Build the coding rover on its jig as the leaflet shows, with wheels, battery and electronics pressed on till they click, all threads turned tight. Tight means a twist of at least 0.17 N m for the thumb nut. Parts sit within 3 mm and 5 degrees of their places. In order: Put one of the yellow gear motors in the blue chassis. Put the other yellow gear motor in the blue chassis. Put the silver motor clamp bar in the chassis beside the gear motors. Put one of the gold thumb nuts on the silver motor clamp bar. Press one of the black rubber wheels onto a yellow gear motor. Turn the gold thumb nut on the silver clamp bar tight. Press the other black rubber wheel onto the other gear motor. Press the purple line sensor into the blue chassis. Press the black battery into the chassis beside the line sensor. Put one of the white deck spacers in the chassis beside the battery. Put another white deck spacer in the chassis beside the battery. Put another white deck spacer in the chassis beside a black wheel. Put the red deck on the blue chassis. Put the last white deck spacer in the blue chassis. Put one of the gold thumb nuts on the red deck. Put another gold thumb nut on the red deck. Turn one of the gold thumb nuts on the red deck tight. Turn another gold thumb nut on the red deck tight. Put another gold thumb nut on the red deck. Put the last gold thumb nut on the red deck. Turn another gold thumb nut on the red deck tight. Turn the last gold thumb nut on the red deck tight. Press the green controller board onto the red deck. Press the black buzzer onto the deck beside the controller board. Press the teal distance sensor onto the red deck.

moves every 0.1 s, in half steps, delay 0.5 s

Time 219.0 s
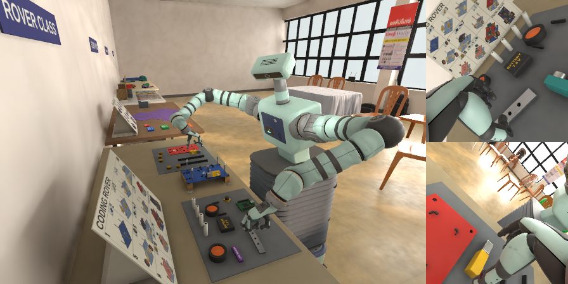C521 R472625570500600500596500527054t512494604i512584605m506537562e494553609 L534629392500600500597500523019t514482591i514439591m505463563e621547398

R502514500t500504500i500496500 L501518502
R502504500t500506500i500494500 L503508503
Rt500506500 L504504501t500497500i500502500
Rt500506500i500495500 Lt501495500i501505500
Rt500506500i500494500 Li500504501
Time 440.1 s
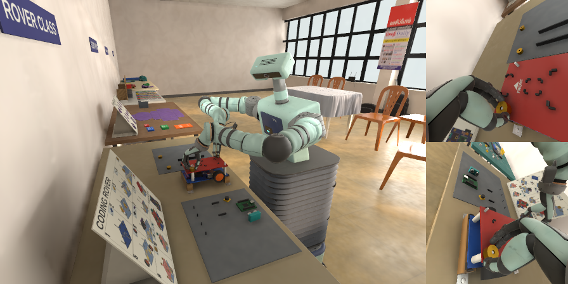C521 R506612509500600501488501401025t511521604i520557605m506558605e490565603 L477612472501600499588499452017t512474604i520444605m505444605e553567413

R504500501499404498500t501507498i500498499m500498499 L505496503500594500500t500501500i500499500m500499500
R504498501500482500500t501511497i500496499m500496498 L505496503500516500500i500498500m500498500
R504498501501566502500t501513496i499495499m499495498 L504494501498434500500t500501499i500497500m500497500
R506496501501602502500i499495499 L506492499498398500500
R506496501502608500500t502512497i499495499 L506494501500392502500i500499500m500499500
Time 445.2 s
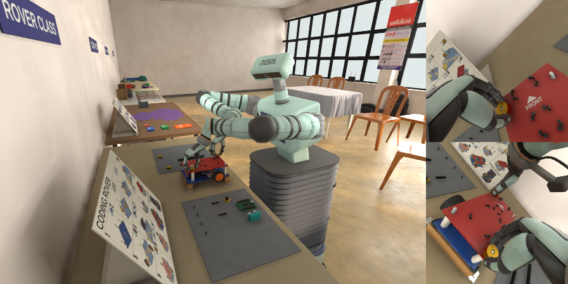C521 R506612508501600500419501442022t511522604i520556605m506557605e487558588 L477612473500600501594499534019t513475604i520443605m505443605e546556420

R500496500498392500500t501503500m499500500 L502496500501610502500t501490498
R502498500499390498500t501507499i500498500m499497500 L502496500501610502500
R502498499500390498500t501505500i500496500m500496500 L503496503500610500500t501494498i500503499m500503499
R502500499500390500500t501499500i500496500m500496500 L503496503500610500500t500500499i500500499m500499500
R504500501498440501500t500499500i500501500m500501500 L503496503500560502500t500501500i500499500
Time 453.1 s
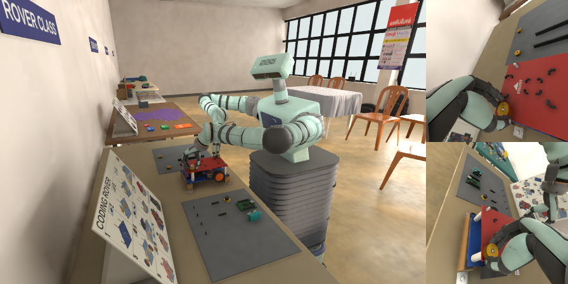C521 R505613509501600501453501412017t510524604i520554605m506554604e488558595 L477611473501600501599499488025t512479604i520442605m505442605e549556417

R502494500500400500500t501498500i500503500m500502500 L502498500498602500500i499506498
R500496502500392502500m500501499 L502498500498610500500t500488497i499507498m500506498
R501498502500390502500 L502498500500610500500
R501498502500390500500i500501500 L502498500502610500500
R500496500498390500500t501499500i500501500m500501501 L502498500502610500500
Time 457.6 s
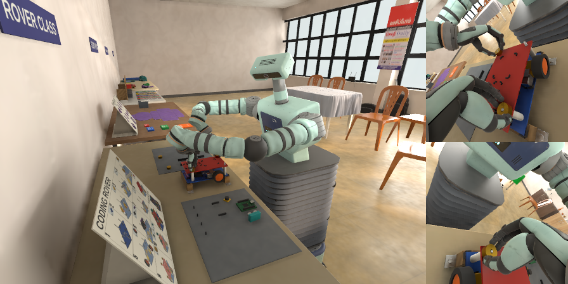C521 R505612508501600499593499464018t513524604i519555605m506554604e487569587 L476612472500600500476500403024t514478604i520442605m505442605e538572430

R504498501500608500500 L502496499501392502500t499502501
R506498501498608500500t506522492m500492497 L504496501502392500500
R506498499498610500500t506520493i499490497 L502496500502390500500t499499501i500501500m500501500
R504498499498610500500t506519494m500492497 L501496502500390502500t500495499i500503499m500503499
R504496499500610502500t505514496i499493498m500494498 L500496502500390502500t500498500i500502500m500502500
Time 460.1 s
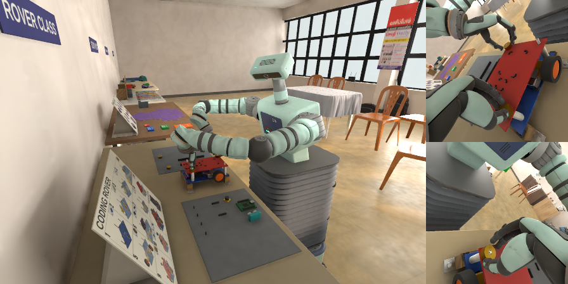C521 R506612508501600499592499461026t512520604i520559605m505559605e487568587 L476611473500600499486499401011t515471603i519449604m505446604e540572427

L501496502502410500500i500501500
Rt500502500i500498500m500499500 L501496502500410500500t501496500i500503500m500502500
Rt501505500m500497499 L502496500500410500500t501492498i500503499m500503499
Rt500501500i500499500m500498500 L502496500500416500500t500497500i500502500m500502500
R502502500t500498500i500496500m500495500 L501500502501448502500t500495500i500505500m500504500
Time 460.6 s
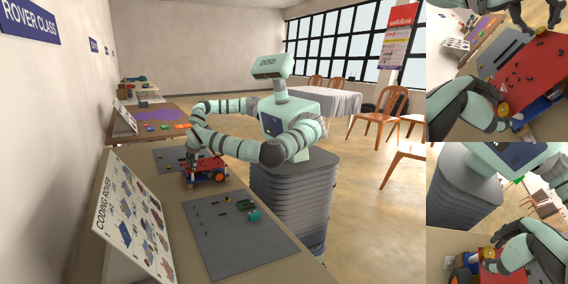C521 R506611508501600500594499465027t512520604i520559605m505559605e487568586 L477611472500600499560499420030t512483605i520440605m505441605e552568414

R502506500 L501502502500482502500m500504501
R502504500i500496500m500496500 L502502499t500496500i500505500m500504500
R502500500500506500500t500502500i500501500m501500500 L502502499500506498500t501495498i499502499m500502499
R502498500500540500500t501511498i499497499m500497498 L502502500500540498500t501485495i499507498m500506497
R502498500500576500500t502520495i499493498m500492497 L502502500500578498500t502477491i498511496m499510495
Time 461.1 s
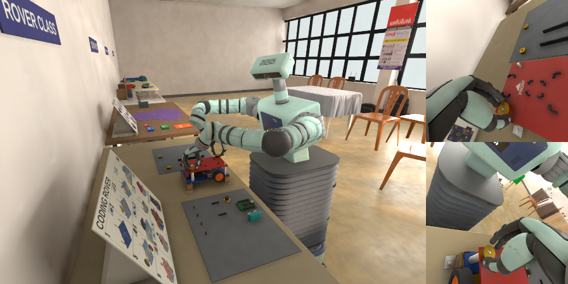C521 R506611508500600500594500465023t513521604i520557605m505556605e487568586 L477611473500600500599500488021t513477604i520443605m505443605e551560415

R501498502500592500500t503526491i499489496m499489495 L502502500500594500500t501477491i498513496
R504498501500596500500 L502502500502596500500t499481493i498511497
R502498500500596500500i498490497m499488495 L502504500502596500500t500483493i499509497
R502496500498594500500 L500504500502596500500t500482493
R504496501500594500500t506524492 L502504499502598500500t499481492i499508497m501509497
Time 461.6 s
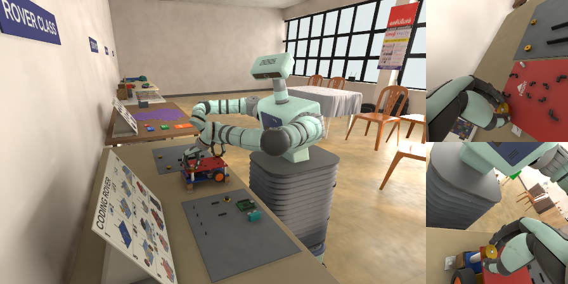C521 R506613508500600500584500445020t512521604i520554605m505553605e487568593 L477612473501600499596499471016t514474604i520445605m505446605e552562413

R504498501500594500500 L502506500500598500500t498480491m501509496
R504498501500596502500 L502506500500598500500
R504496501500590502500 L504504501501592502500
R502496499498556501500t506522492i499489496m500485494 L504504501501556502500
R504496499500520502500 L504504499500520502500
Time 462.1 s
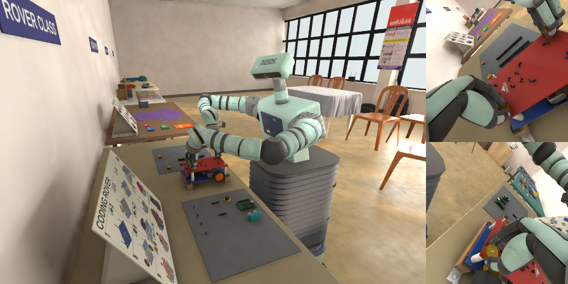C521 R506613509500600500508500400017t510523604i519552605m505553605e490559603 L477611473501600499536499407010t518471604i519450604m504447604e546571419

R504496499 Lt492481493m500507497
hold
Rt506517495i498492498m498488495 L505504497500502500500t494483493i500507498m500506497
Rt502506499i499497500m499496499 Lt493489496i500503499m500503498
R504494499t500499500i500501500m500501500 L505502497t493501500i501497501m501497500e496514509
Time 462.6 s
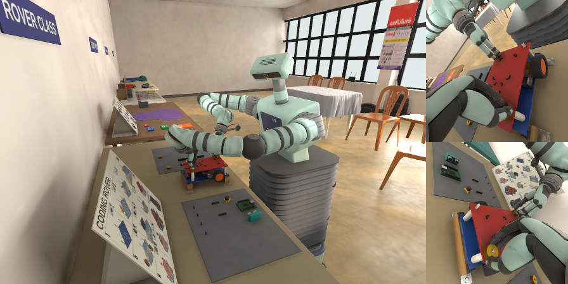C521 R505613509500600499442499418016t509524604i520552605m506554605e488556595 L476611473500600500467500405009t524471603i519450604m505449604e536571433

R504492499t500499500i500501500 L507500498t492509501i501492501m501492501e498518508
R502490499500494500500t500498500i500502500m501501500 L506496499500496500500t491511502i502491502m501492502e501512502
R502492500502458500500t500498500i500502500m500502500 L502496500500460500500t489512501i502490501
R501496502502420499500t500496500i500504500m500504500 L502498500500424500500i501496501
R502498500500402498500 L502496499501408502500t497502500i500499500
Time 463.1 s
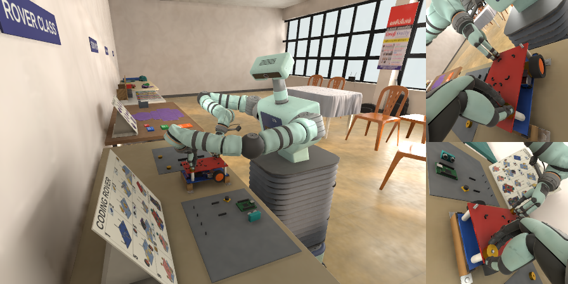C521 R506613508499600499442499419018t509524604i521553605m506555606e488556595 L476611473500600500467500406009t524471603i518449604m504449604e536572434

R500498500498400500500t502498500m500502499 L502496499501404502500t500499500i500501500
R500496500498400500500t503500500i500502500m499500499 L502496500501404502500
R500496498498400500500 L502496500502406500500
R500498498498400500500i499501500 L502496500502406500500t501499500
R502498500500400500500t502502501i499499500m499498500 L502498500502406500500t501497500i500503500m500502500
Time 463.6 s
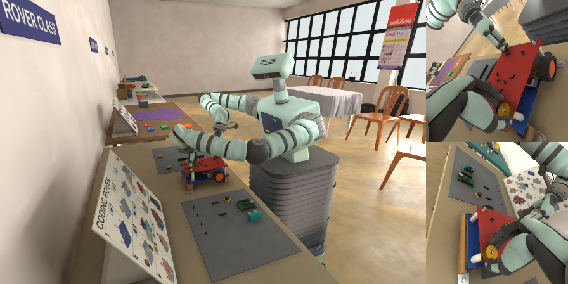C521 R506612509500600501480501402025t509520604i521556605m507559606e490557602 L477611472501600498505498400030t511482604i520439605m505441606e544575422

R504498501500400500500t502505499i499497499m499497499 L504498501502406500500t501494499i499503500m500504499
R504498501500406500500t501501500i500498500m500498500 L502496500500412502500t500498500m500503500
R504500501500442500500t500505500i500496500m500495500 L500498502500444502500t500496500i500505500m500506500
R504504501t499498500 L501502502t500497500i500505500m500505500
R504504501i500496500m500495500 L502502500t500496500i500505500
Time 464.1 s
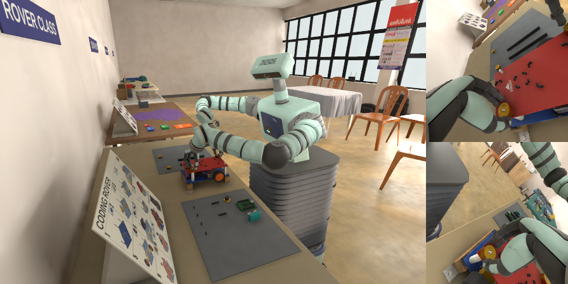C521 R505612508500600500568500427027t511519604i520559605m506560605e488565594 L477611472501600499582499443028t512481605i520440605m505441606e553568413

R502502500500506502500t500505499i500499500m500499499 L502502500500504500500t501493498i499502499m500503498
R502500500500538502500t501516496i499495498m500496497 L504502501500522500500t502484495i499506497m499507496
R502500500502572500500t502525492i499491496m499492495 L504502501500544500500t503476490i498511495m499512494
R501498502500584500500t503525491i498490496m499491496 L502500500500554500500t502477491
R502496500498588500500t505524492i498490497m499490497 L502502500500556498500t501481493i499510497m500511496
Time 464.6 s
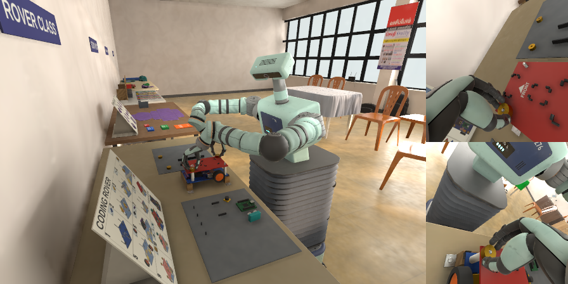C521 R506612508501600500596499473022t513520605i520554605m505554605e487568584 L477612473500600500600500491018t512477605i520446606m505446606e550565415

R502496500500588500500t508523492i498490497m500490496 L502504500502556499500t500485494i499507498m500510496
R504498501500588500500i498489496 L504504501502556500500t499483493i499507498
R504498501500588500500t511522492 L504504501500556500500
R506496501500582500500 L504504501500552500500t497481492i499508498m501510496
R504496501498550500500t514522492 L504504501500534500500
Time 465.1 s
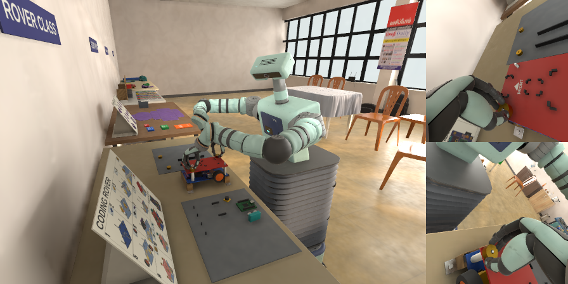C521 R506613508500600500569500427016t508524603i520552604m505552604e488566598 L477611472500600499592500460011t515471603i519448604m504447605e553567413

R504496501500518500500
Rt517522492i498491497m499490496
hold
Rt514517495i498493498m499492497 Lt496483493i500506498m500508496
Rt505506499i499497499m500497499 Lt495488496i500503500m500504498
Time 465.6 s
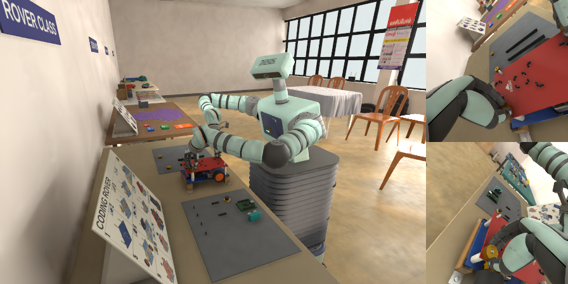C521 R506613508500600500498500400014t504525603i520551604m506552604e490558603 L476611472500600500563500422009t522471603i519450603m504449604e551572414

R504494501t499500500i500500499m501500500 L506502501t493500500i501496501m501497500
R504492501t500499500i500501500m500501500 L506500501t491508501i501491502m501492501
R504490501500492502500t501498500i500502500m500502500 L506496501t490510501i502490502m501491501
R501492502500456502500t501498500i500502500m500502499 Lt491511501i502489502m500493501
R500498502502416500500t501497500i500503500m500503500 Lt496506500i501496500m500497500
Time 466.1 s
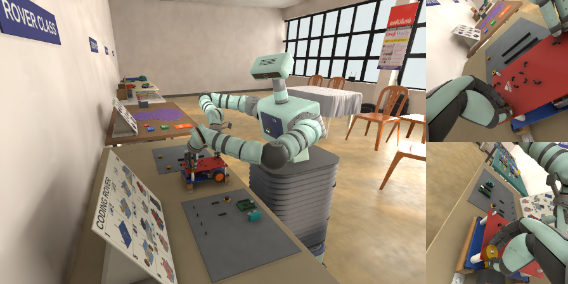C521 R506613508501600500494500400015t504525603i520552605m505553604e490558603 L476611472500600500561500421009t522472603i519450604m504450604e551572415

R500498500502396500500i500502500m500502500 Lt499501500
R500498498500390500500t500500499i500499500m500499500 Lt501497500i500503500m500502500
R502498499498390500500t501501500 Lt502492499i499504499m500503499
R504496499498394500500t509502502i500501501m500499501 Lt501498500i500501500m500501500
R504500501500432500500t509503502i500498501m500497501 L504500501t501496500i500505500m500505500
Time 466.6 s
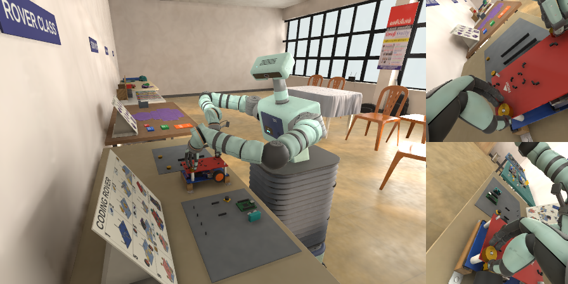C521 R506612509500600500527500404021t504522603i520554604m506556604e490559602 L477611473500600500560500420029t511482604i520440606m505441605e551572415

R504504501502476500500m500496501 L504504501i500503501
R503504503t503503500i500500499m500499500 Li500504500m500505500
R503502503500502500500t502509498i500498499m499499499 L501500502i499502499m500501499
R501500502500528500500t502510497m499499498 L502502500t501488497i499506498m500505498
R501500502501556502500t502513497i499495499m500495498 Lt502478493i498509497m500509496
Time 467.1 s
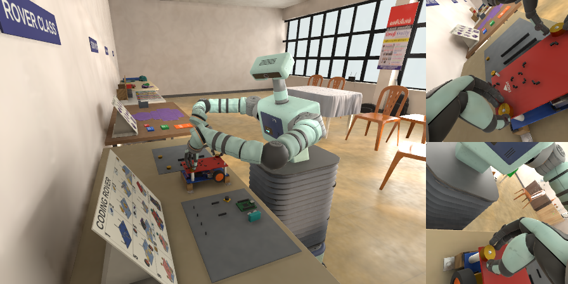C521 R506612508501600499593499463021t510522604i520555605m506555605e487567587 L477611472500600500560500420022t512477604i520443605m505443605e551572415

R504498501500570500500t502513497i499494499 Lt503476491i498511497m499510496
R504498501498574500500t504513497m500495499 Lt503476490i498512496m499511495
R503498503500574500500t507515497e510472544 Lt503477491i499513496m499512495
R504498501500570500500t509516496i499495499m499494498 Lt502483494i499511497m500510496
R504498501498546500500t512516496i499494498m499492497 Lt503482493i499510497m500511496
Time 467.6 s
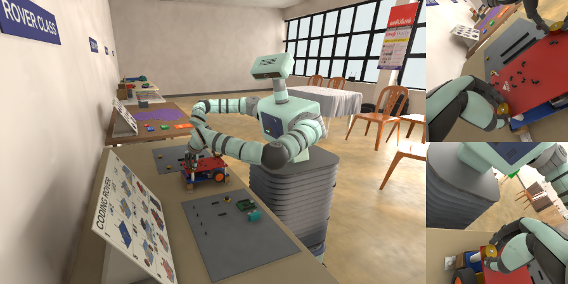C521 R505613508500600500584500446017t510523604i520554605m505553604e487566591 L477612472500600500560500420017t512475604i520446605m505446605e551572415

Rt514516496i498492498
R506498501500504500500t514517495i498491497
Rt515517495i498490497m500494497 Lt502483493m500509495
Ri498491497 Lt502485494i498506498m500508496
Rt513512497i499493498m500496498 Lt502486494
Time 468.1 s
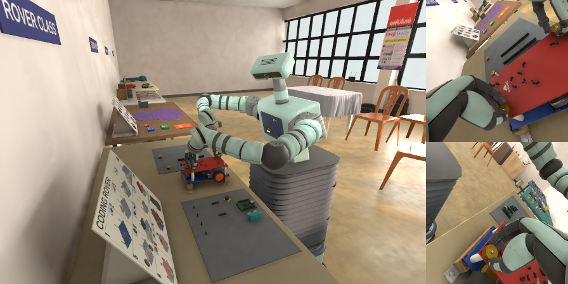C521 R505613508500600500538500408014t504526603i520553605m505551605e490560601 L477611473500600500560500420010t513471603i520450604m504447605e551572415

R507496504t505505499i500497499m500499499 Lt501491497i499502499m501504498
R507494504t500499500i500501500m500501500 L502502500t501502500i500495501m501497500
Rt500499500i500501500m500501500 Lt500510501i500489501m501491500
R506494501t501498500i500502500m500501500 L504500501t500513501i500488501m501490500
Rt502498500i500502500m500502500 Lt500514502i500487502
R504492501t503495500i500505500m500505500 L502496499t500513502i500495501m500497501
R504482501t507492501i500506500m500509500 L502484500t500504500i500499500
R501472502t509497501i500501500m500504500 L504472501t500501500i500500499m500499500
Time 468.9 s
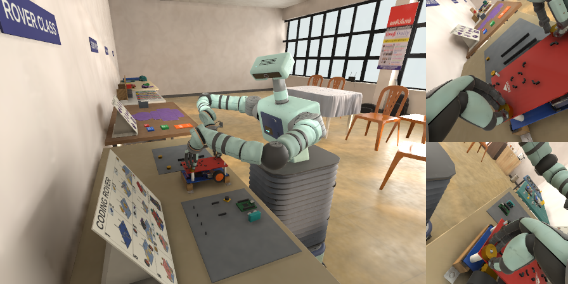C521 R505613508500600500537500407015t503525603i520554605m505552604e490560601 L477611473500600500560500420011t513471603i520449604m505447605e551572415

R486472505500502500500t506495501i500505500m500506501 L512454493500496500500t500504500i500494500m500493500
R466478506500506500500t504497501 L526438479500492500500t500507500i500492500m500492500
R432486510500510500500m500504500 L551444459500486500500t500506500m500493500
R399494517500512500500 L574460440500478500500
R380500520500514500500 L588478425500474500500
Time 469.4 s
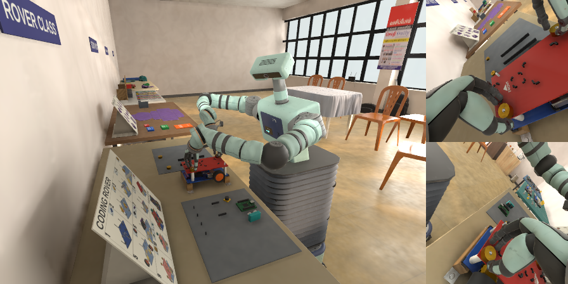C521 R506610508500600500537500407028t507519604i520559605m505559605e490558602 L477610473500600500560500420035t513486604i520437606m505438606e551571414

R371508522500516500500 L596492418500472498500
R369528524500518502500 L600496417500472498500
R369550524501518502500e490536473 L600498417500472498500
R373568523501516502500e488544458 L595498422500472498500
R382574521500516502500e488552448 L588500427500474498500
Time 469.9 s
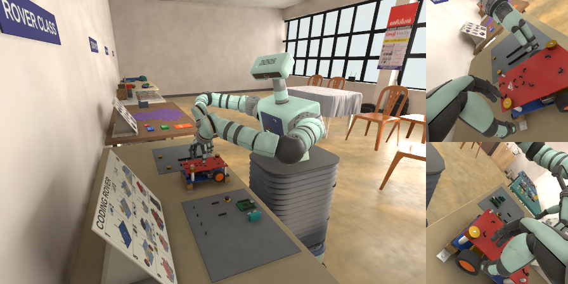C521 R487606511500600499529499404036t512515605i520563606m505563605e491559605 L490597462499600500571500429049t512491604i520430605m506430605e569561402

R409560519501512504500 L567506444500480498500
R443540513501508504500 L543510465499488498500
R472520505 L523508483499494498500
hold
R500498500
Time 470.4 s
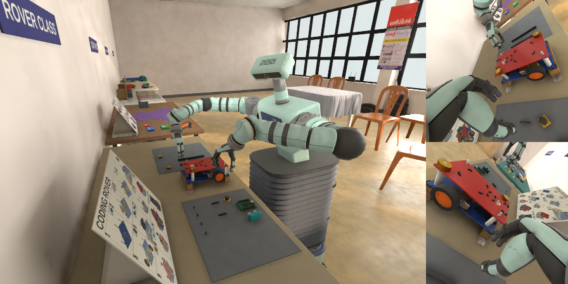C521 R451619517502600499514499401036t512515605i520563606m505564605e488570597 L516597439499600500587501451050t513492604i520430605m506429605e606550396

hold
hold
R504504501500502500500
R504512501
R502522500
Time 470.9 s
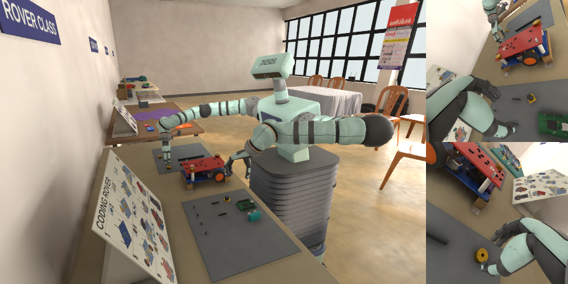C521 R440627520500600500509500400036t512515605i520563606m505564605e488574592 L524599432500600500591500458050t513492604i520430605m506429605e613546398

R502530500
R503526503
R501516502500500502500t500505500i500497500m500498501
Rt500508500i500494500m500496501
Rm500495500
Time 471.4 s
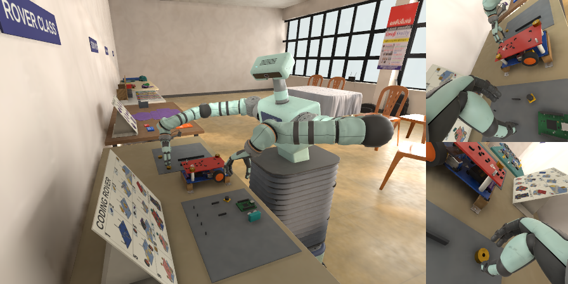C521 R440629519500600500508500400036t512515605i520563606m505564605e488576592 L524599432500600500591499458050t513492604i520430605m506429605e613547398

R504498501t500507500i500494500m500494500
Rt500506500i500494500m500494500
Ri500494500m500495500
Rt501508500i500494500m500494500
Rt501503499i500499500m501494500
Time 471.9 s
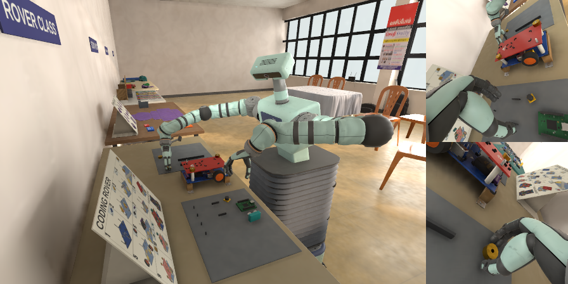C521 R440635519500600500509500400029t512519605i520560606m505561606e488578591 L524599432500600500591499458050t513492604i520430605m506429605e613547398

Rm501494500
Rt501510497i499495498m500498498
Rt502516496i499492498m499497498
Rt502521494i498490497m499495497
hold
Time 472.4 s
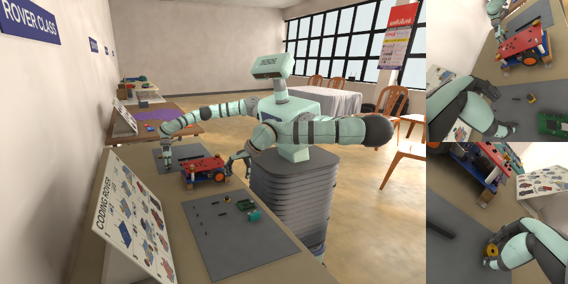C521 R440634519500600500508500400019t512522606i521554606m505554606e488578591 L524599432500600500591499458050t513492604i520430605m506429605e613547398

R502486500i498490497m500494497
R502472500t502518495
R513448497t502514496i499492497m500496498
R529424491i499492498
R561412476e499444520
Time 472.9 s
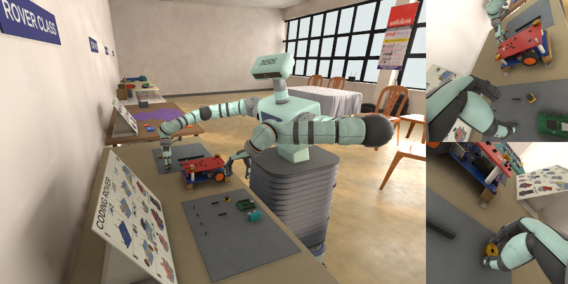C521 R440635519500600500508500400017t512524605i520553606m505552605e488578591 L524599432500600500591499458050t513492604i520430605m506429605e613547398

R592410461t502516496i498490498m500494498
R610416453t502517495i498489496
R620426449m500493497
R624446448i498489496
R624470448t503517495
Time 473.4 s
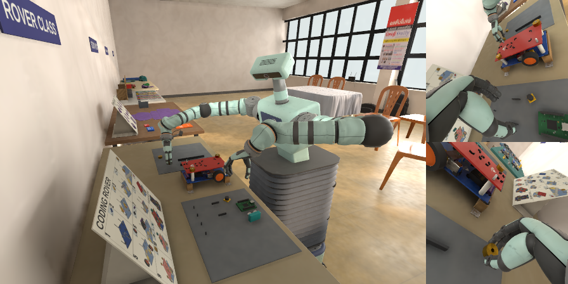C521 R444622517499600500508500400017t512524605i521554606m505553605e488569596 L524599432500600500591499458050t513492604i520430605m506429605e613546398

R624486448i498490497e496468464
R624494448
R621496449500498498500
R615496452
R591502463
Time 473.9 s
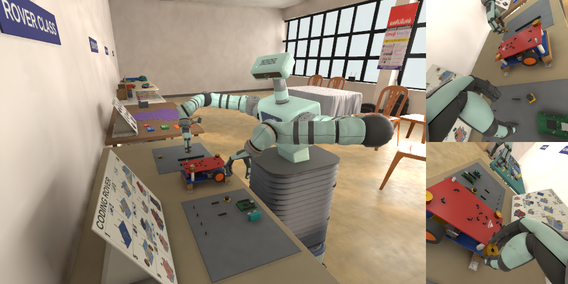C521 R476603503499600500508500400016t511525605i521553606m506553605e489555597 L524599432500600500591499458050t513492604i520430605m506429605e613547398

R563508476
R533516490
R511520498t504515496m499494498
R501514502t504513497i498491498m499495499
hold
